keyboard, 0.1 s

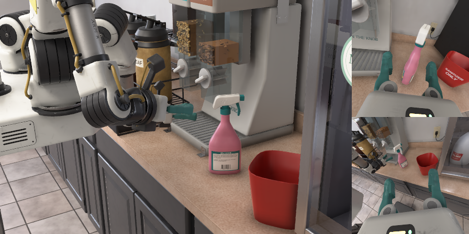R -23 321 859, 51 33 79, 84 -3 -53, 72. L 25 524 1354, 95 11 29, 29 3 -96, 72. Camera 742, -1 37 93, 100 3 0

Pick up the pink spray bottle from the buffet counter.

L> d7 f6 s6 q1
